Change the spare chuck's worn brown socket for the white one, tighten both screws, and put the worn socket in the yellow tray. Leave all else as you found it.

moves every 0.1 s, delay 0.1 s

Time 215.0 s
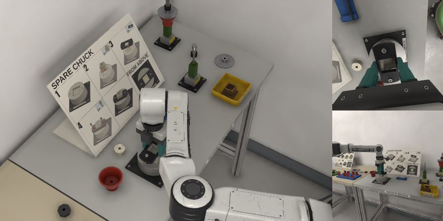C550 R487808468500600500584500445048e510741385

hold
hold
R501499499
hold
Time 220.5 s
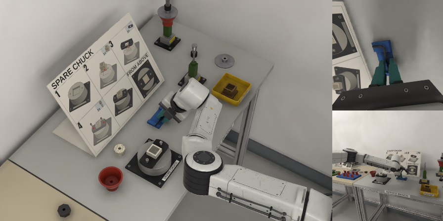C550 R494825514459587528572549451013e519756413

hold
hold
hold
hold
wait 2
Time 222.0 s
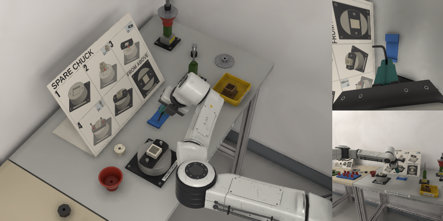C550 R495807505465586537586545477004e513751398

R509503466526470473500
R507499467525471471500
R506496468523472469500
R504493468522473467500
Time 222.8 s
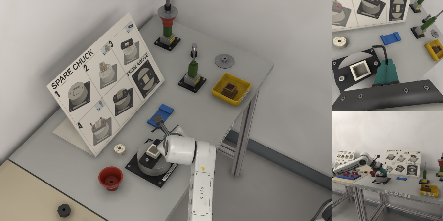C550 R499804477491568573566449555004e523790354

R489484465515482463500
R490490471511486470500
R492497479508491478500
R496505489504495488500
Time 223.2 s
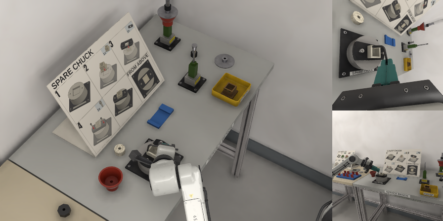C550 R495798462502553585514416553004e533800344

R498509495
R500507499500500499500
hold
hold
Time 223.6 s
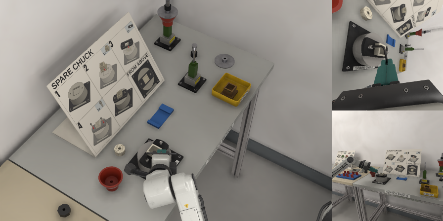C550 R493801459504550587502413550004e536803342

hold
R501500501
R501501501
R501501501
R500501500
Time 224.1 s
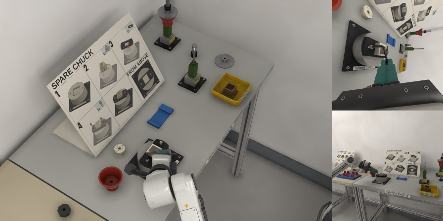C550 R493801459504550587502413550004e536803342

R500501500
R500501500
R500502501500497500500
R500502502500495500500
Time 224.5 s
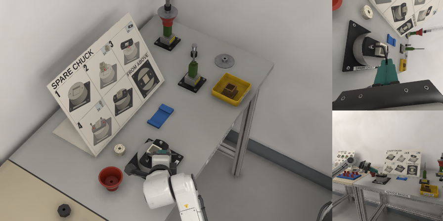C550 R493802460504550587502413550004e536803342

R500501499500501500500
R500501497500508500500
R500501498500505500500
R500501501500498500500e500499498
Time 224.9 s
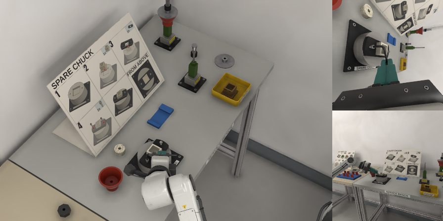C550 R494802459507550587503413550004e536803342

hold
hold
hold
R500500500499499500511
hold
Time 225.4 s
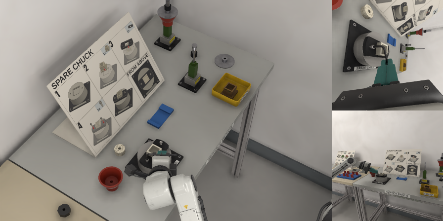C550 R494803459504550587502413549004e536803341

R500500500500500500500
hold
hold
hold
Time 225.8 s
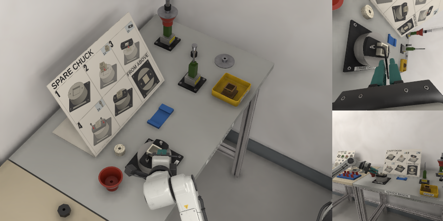C550 R493803459504550587502413550015e536803341

hold
hold
R500495494
R500489490498500500500
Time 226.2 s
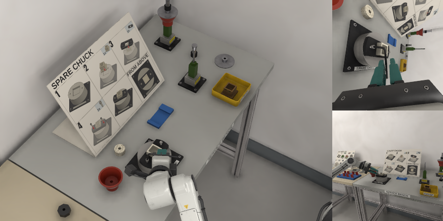C550 R493803459504550587502413550015e536803342

R500487494492500500500
R500489501484500500500
R500494507477500501500
R500499509474500501485
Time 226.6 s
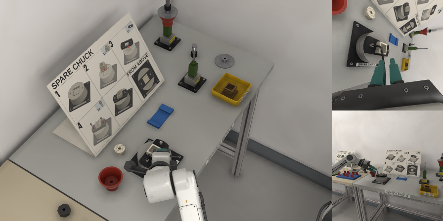C550 R494798457504560580502420560015e530795341

R501502510473500501500
R501502509472500501500
R501501509472500501500
R500500508472500501500
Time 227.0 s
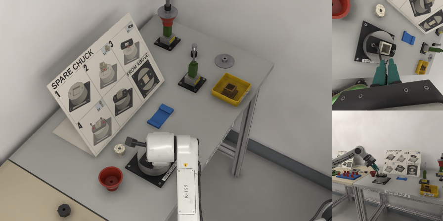C550 R494799461502586551504449586005e516774353

R500499508473500501500
R500500508474500501500
R500508506479500501500
R501517503486500500500
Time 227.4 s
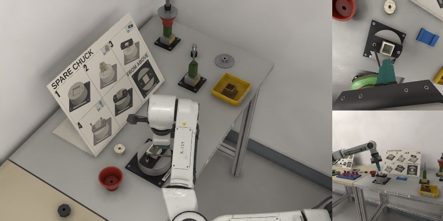C550 R494799465501599513504487599000e510756374

R500521501493500500500
R501518500
R503511493
R505504484501499500500
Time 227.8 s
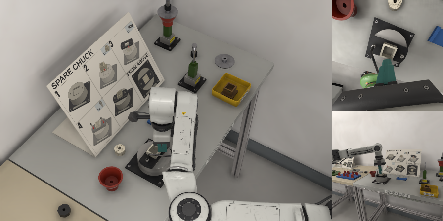C550 R494807466500600500504500600000e510755382

R501501470
R493501460500498500500e501507463
R474501460
R457501470500498500500
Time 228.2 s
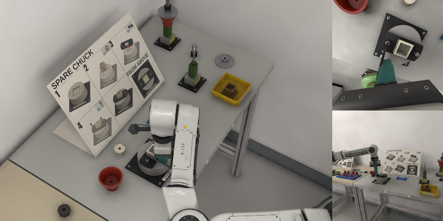C550 R493808454500600500503500600000e510758370

R447501492500497500500
R448500517500497500500
R465499541500498500500
R487498554500498501500
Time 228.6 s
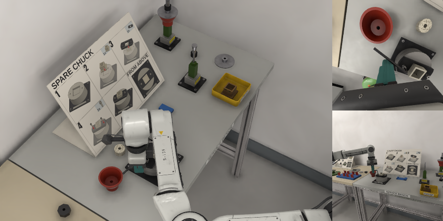C550 R473809450501600500499500600000e510756373

R515497553500497501500
R538497542500497501500
R552498518500497501500
R555499492e497511471
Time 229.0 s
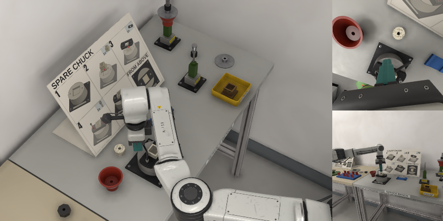C550 R477808470501600500495500600000e511754391

R541500465500498500500e496512454
R522501450500497499500e498510446
R494501447500497499500e501507449
R470501454500497499500
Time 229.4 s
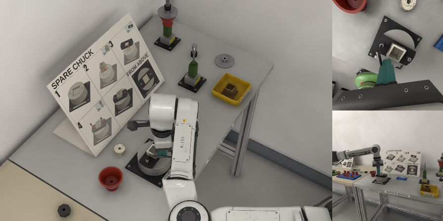C550 R494808459500600500491500600000e510758375

R452501476
R446501501500498500500
R455500528500497500500
R471498546500497501500
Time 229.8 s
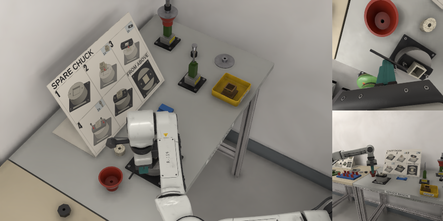C550 R476809449501600500488500599000e510757370

R499497555499498501500
R524497551500498501500
R544498532500497501500
R554498508500497501500
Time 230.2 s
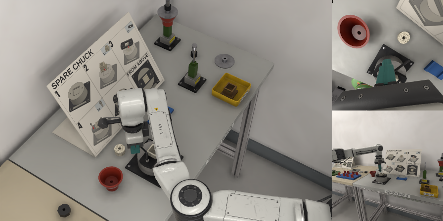C550 R474808469501600500484500599000e511754391

R549499479500498500500e496511463
R536500458500498500500e497513448
R510501447500497499500e499510446
R485502447500497499500
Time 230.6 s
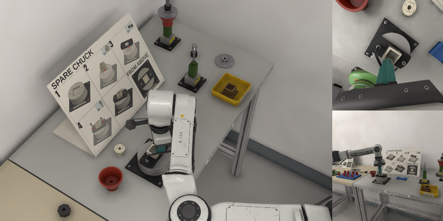C550 R493808462499600500480500598000e510758378

R461502462500497499500
R451501481
R466500494500499500500
R487500498
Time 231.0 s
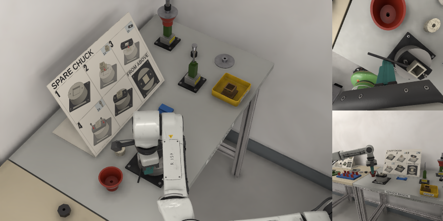C550 R480808447500600500477500597000e510758367

R498499500
hold
hold
hold
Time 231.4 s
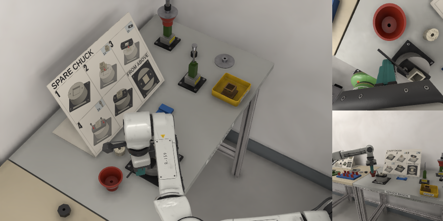C550 R477808446500600500476500597000e510757367

R483499519500499500500
R470499539500498500500
R484499553500497500500
R509498554500497500500
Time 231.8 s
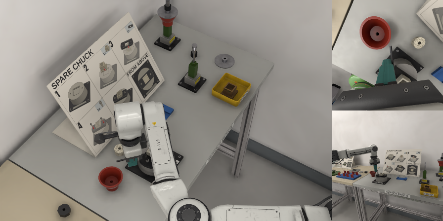C550 R469808457501600500474500597000e510755378

R534497543500498501500
R549498523500498501500
R552499494500497500500e498513475
R546500471500497500500e497515456
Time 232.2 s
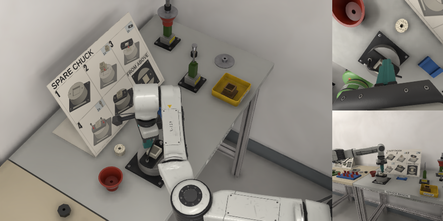C550 R485808471500600500471500596000e511755390

R525501452500497500500
R501502444500497499500
R474502452
R455502469500498499500
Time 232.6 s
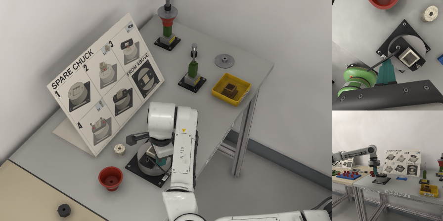C550 R491808452499600501467499594000e510759370

R447501497499497499500
R450499521499497500500
R469499543
R492498554
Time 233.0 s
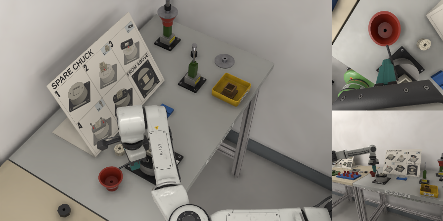C550 R471808454501600500463500593000e510756375

R520498551
R541497537
R552498511e499509490
R553499487e497513468
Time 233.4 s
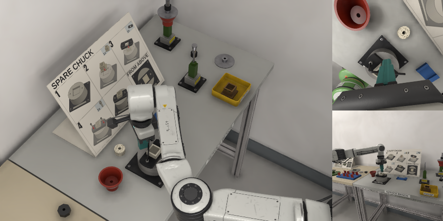C550 R481808471500600500463500593000e512754391

R537500462
R517501447
R489502446
R466502457
